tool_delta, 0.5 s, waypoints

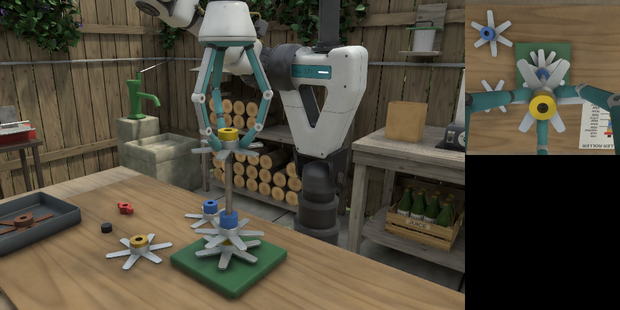R -8 142 539, 0 100 0, 33 0 -94, 33, tips 0 -21 198, 20 12 199, -21 12 199. Base. Camera 376, 0 29 96, 100 1 0

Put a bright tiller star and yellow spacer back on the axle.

R500500513500500500485t500518494i473484489m526485489
